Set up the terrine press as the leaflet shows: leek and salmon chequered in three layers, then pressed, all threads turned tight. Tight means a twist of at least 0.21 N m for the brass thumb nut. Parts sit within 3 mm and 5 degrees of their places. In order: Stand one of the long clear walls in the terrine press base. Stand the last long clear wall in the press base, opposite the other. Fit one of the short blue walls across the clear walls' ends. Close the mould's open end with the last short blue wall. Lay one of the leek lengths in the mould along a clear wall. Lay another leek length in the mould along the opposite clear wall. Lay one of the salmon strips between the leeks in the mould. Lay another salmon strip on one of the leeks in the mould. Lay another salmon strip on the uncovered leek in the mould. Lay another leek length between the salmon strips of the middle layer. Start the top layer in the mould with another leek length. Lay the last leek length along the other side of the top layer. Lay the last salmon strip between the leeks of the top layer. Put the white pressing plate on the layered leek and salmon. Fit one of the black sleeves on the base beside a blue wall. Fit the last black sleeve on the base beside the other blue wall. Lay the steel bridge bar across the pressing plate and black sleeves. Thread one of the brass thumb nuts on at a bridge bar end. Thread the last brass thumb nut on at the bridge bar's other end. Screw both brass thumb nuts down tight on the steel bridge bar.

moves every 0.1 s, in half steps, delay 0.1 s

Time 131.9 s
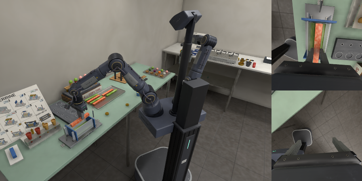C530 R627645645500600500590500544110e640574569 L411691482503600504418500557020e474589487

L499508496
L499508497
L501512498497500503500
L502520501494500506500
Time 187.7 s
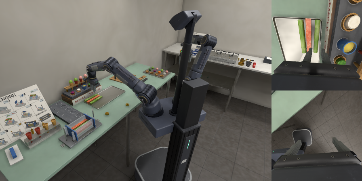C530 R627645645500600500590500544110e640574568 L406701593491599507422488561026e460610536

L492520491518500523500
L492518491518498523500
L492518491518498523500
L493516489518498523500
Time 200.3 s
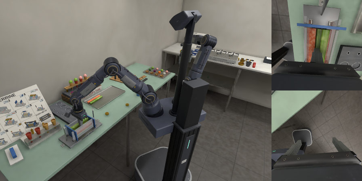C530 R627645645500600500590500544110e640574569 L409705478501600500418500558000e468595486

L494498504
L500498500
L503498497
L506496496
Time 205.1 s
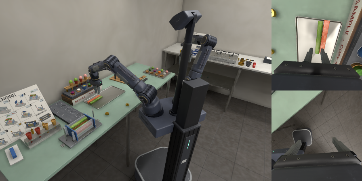C530 R627645645500600500590500544110e640574569 L419701583512599492417514554027e459612536

L501520485485500476500
L502518488484500478500
L500518487486500478500
L500518487486500478500
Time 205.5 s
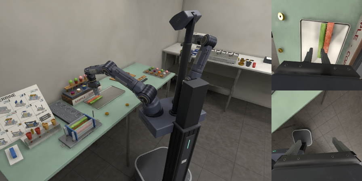C530 R627645645500600500590500544110e640574568 L419706581529594481422535551027e455626542

L501514490489500484500
L503508492493500489500
L502508494
L503510499
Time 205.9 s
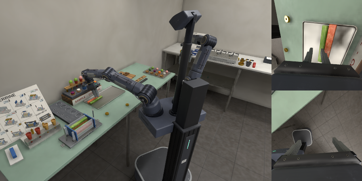C530 R627645645500600500590500544110e640574568 L419709579539588475426547548027e454637546

L503510499
L503506499
L503504499
L500502500
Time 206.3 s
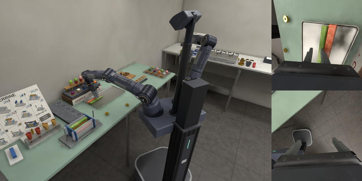C530 R627645645500600500590500544110e640574568 L419711579539588475426547548027e454638546

L492500504
L487500506
L487500508
L487500508
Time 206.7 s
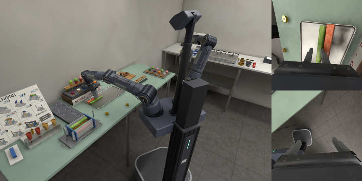C530 R627645645500600500590500544110e640574568 L417711580539588475426547548027e455645549

L492500504504500508500
L505502497508500513500
L511502493510502514500
L508500496513500517500e498422461
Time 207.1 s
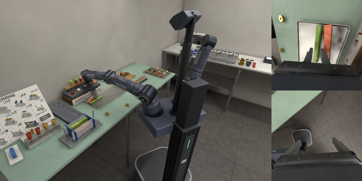C530 R627645645500600500590500544110e640574568 L416712581534591478423540550027e454635545

L505502497516500522500
L503502497516500527500
L503502497518500527500
L503502499518500527500
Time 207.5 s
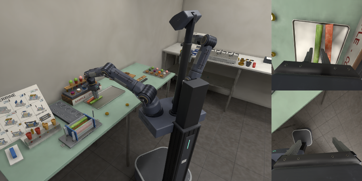C530 R627645645500600500590500544110e640574568 L417713581517598489418520554027e456618536

L501504498516500527500
L501504498514500522500
L501508498
L500508500503500503500
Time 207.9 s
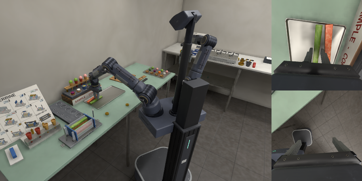C530 R627645645500600500590500544110e640574569 L417714580500600500416500555027e459610532

L500510500
L503506499
hold
hold
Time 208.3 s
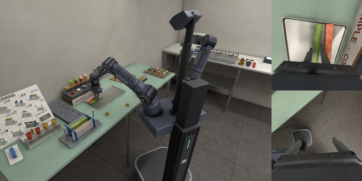C530 R627645645500600500590500544110e640574569 L417716581500600501416500555027e458611533

L501498498500500500473
hold
hold
hold
hold
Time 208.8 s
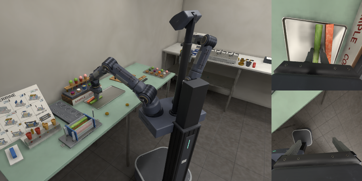C530 R627645645500600500590500544110e640574569 L417716581500600500416500555020e458611533

hold
L503484499
L501466496
L501440490
L501422477
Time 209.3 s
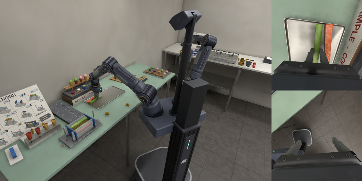C530 R627645645500600500590500544110e640574568 L417711580500600500416500555020e460607531

L501428446e517454449
L499446415
L497462400
L498466398500502500500
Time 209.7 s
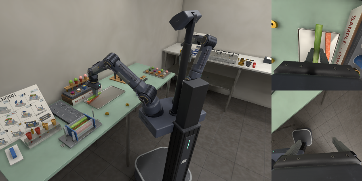C530 R627645645500600500590500544110e640574568 L416699569500600501416499555020e464599521

L499466396
L499466396
L500466399
L499466396
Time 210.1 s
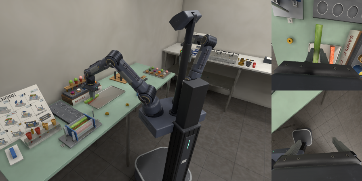C530 R627645645500600500590500544110e640574569 L416690544499600501417499556020e472588506

L500468399498502499500
L499468396
L501468397
L501466397
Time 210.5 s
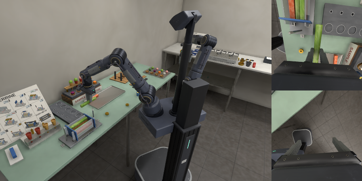C530 R627645645500600500590500544110e640574569 L415684522500600500418499557020e479583498

L499470396
L499476396500502500500
L498488392
L499504396
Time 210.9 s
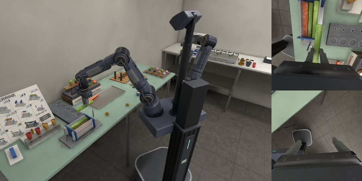C530 R627645645500600500590500544110e640574569 L415678502500600501418499557020e483581494

L500536418e482514479
L501560441
L501556465
L501536484
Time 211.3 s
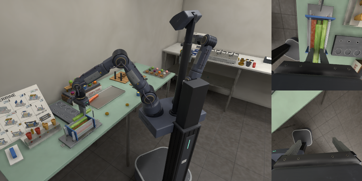C530 R627645645500600500590500544110e640574569 L414687483500600501418500557020e478585490

L502516494
L503504499
hold
hold
hold
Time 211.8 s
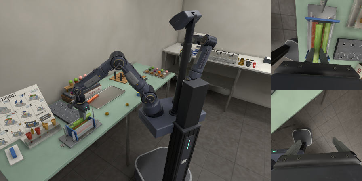C530 R627645645500600500590500544110e640574569 L414690482500600500418500557020e477586489

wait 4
L497502491503502497500
L491508484508502494500
L492512485508500494500
L498510493
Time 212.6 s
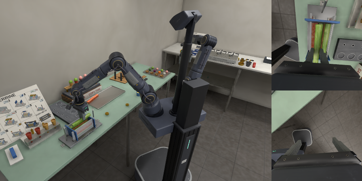C530 R627645645500600500590500544110e640574569 L413692480503600504418500558020e474589488

L499508496
L499508496499500502500
L501510496497500503500
L503516499494500504500
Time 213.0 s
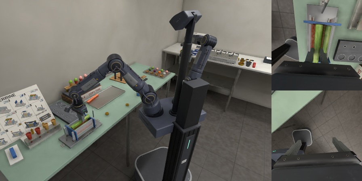C530 R627645645500600500590500544110e640574569 L412694479503600504418500558020e473590487

L504526501494500504500
L504534501495500503500
L502528501
L500516500499500502500
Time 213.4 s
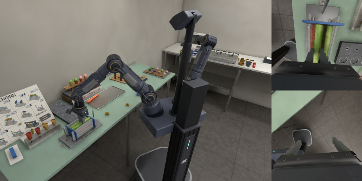C530 R627645645500600500590500544110e640574569 L413700479501600500419500558020e471591488

L503506499
hold
L503498499
hold
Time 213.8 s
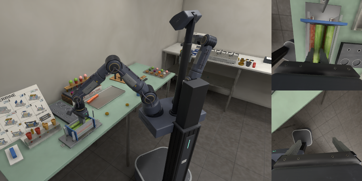C530 R627645645500600500590500544110e640574569 L413702479500600500418500558020e470592488

L501498498500500500510
L503498499500500500504
hold
hold
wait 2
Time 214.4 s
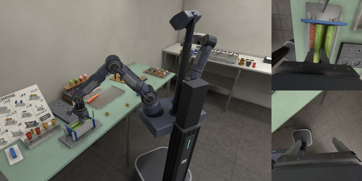C530 R627645645500600500590500544110e640574569 L413702479500600500418500558024e471592488

hold
hold
L501488498
L501478498
L502466494
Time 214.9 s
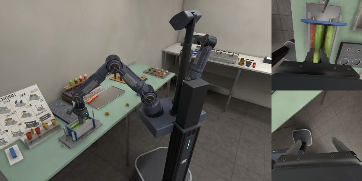C530 R627645645500600500590500544110e640574569 L413700479500600500419500558024e471591488

L501462490
L504474482
L505490478498500499524
hold
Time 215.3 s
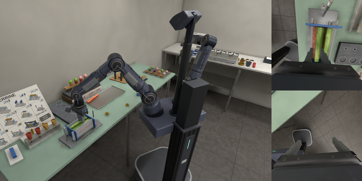C530 R627645645500600500590500544110e640574569 L413694476500600500418500558024e474589488

L502500494
hold
hold
hold
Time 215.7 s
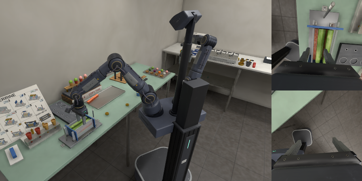C530 R627645645500600500590500544110e640574569 L413695475500600499419501558048e474589488

L502500501
L502512501
L503524499
L503530499
L501532498
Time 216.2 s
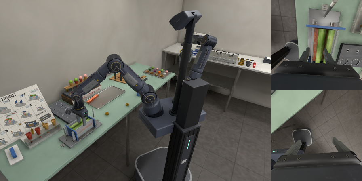C530 R627645645500600500590500544110e640574569 L413699475500600499419501558048e472591488

L503528499
L503522499
L503514499
hold
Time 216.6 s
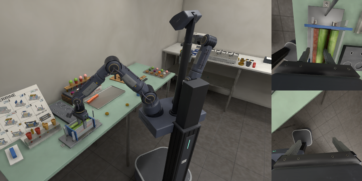C530 R627645645500600500590500544110e640574569 L413704475501600500419501558048e469593487

L501498498
hold
L503498499
L508498494
L516498489
L519498487
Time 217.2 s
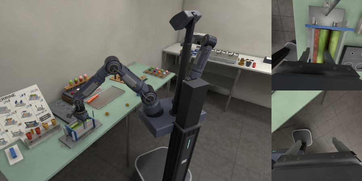C530 R627645645500600500590500544110e640574569 L414704474500600499419501558048e470592487

L516498491
hold
hold
L500498500
L497498501
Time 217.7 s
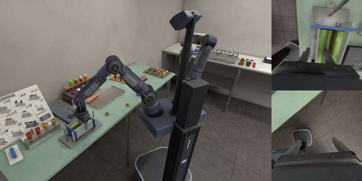C530 R627645645500600500590500544110e640574569 L416704473500600499419501558048e471592487

hold
hold
hold
L502484501
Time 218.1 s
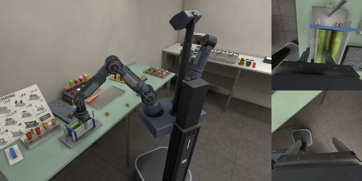C530 R627645645500600500590500544110e640574569 L416704473500600499419501558048e471592487

L502468501
L501444509
L500428525500498500500
L499430554
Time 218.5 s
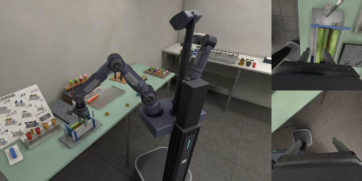C530 R627645645500600500590500544110e640574569 L416693476500600499418500557048e476587489

L496446581500496500482
L496458594
L496462596500496500500e513490513
L496470600502496501500
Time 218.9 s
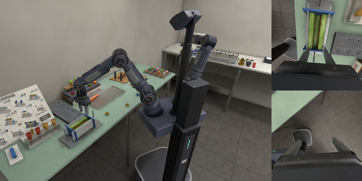C530 R627645645500600500590500544110e640574569 L415684493500600499417501556048e480583493

L496480600502496501500
L495494604500496500500
L497510604501496498500
L497520602500496500500
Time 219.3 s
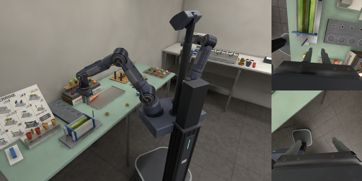C530 R627645645500600500590500544110e640574569 L413682519501600499415501553030e478584498

L497520598502496501500
L496522602502496501500
L495522597500496500500
L497522598500496500500
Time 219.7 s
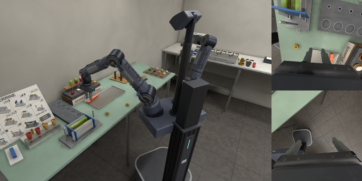C530 R627645645500600500590500544110e640574569 L412687541501600499413501550030e471589507

L496522600502496501500e468534546
L496522602502496501500e468538551
L496522600502496501500e473540556
L497522598499496502500
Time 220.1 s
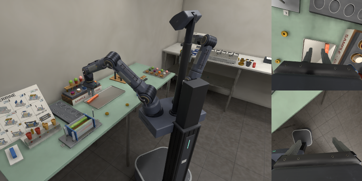C530 R627645645500600500590500544110e640574569 L411692563501600500412501547030e464597519

L498522601499496502500
L497520596502496501500
L497518585502496501500
L497512558
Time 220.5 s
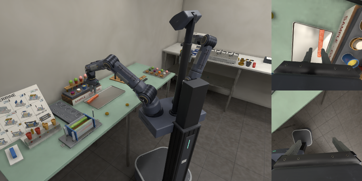C530 R627645645500600500590500544110e640574569 L410697584500600500410501544030e461608533

L499506534
L499502515
L501500504
hold
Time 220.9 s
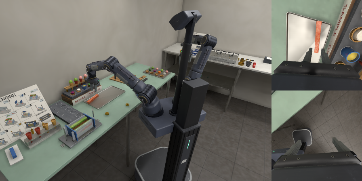C530 R627645645500600500590500544110e640574568 L410698589500600500410500544030e460611537

hold
hold
L499510496
L498526493500498500500
L496548488
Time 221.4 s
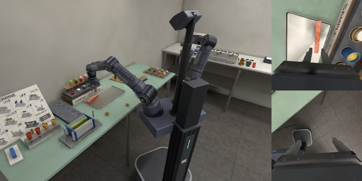C530 R627645645500600500590500544110e640574568 L410701589500600500410500544030e460612537

L492558485
L494554487
L498542493
L499528496
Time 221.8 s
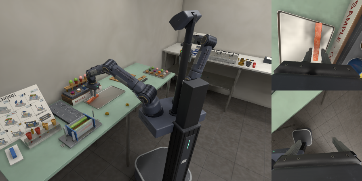C530 R627645645500600500590500544110e640574568 L408713587500600500410500543030e457617538

L501518496
hold
hold
L501498498500500500470
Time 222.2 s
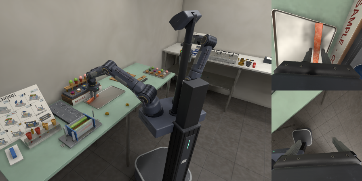C530 R627645645500600500590500544110e640574568 L408715586500600500410500543030e457618538

hold
hold
hold
hold
hold
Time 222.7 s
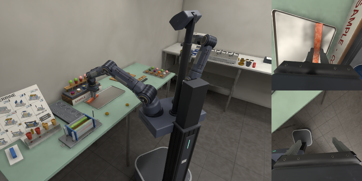C530 R627645645500600500590500544110e640574568 L408715586500600500410500543020e457619538

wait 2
L502486501e498498493
L503470499
L501444492
L502424482
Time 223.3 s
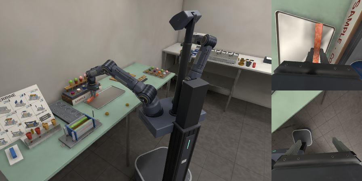C530 R627645645500600500590500544110e640574568 L408709586500600500410500543020e457615536

L504432451500502500500
L505446422500504500500
L506462407500504500500
L505468403500504500500
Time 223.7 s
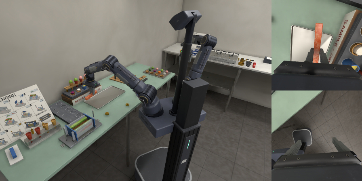C530 R627645645500600500590500544110e640574568 L409697571500600500411500545020e461603525

L506472401501504498500
L505472403500504500500
L506472401498506499500
L506470401
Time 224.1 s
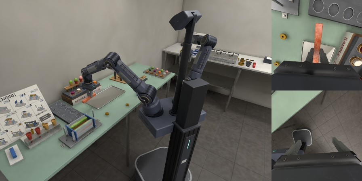C530 R627645645500600500590500544110e640574569 L410691549500600500413500549020e466594512

L506470401500504500500e525472445
L504472400500504500500
L504472398500504500500
L506472401500504500500
